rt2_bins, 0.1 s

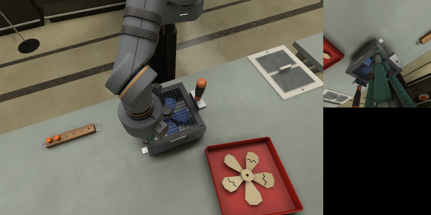R 596 -95 138, 0 0 -100, 20 -98 0, 8. Base. Camera 807 -63 687, -50 4 -86, 15 99 -4

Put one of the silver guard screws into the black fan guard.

0 128 128 126 128 128 128 244 128 128 128
